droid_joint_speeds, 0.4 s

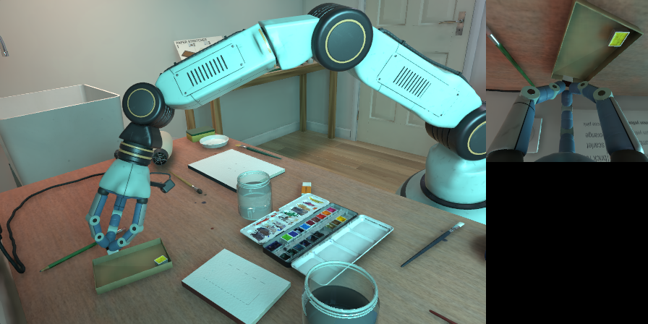R joints 33 39 61 34 47 -115, 661 -321 57, 50 5 -86, 35 90 25, 4, tips 0 -12 146, 8 8 146, -7 4 144. Torso joints 61. Base. Camera 784 232 409, -57 -72 -39, -76 65 -7

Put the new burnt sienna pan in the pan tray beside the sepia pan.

[-0.06, -0.28, 0.39, -0.22, -0.20, 0.41, 1.00, 0.000, 0.000, 0.000, 0.000, 0.000, 0.000, 0.000, 0.000, 0.000, 0.000, 0.000, 0.000, 0.000]
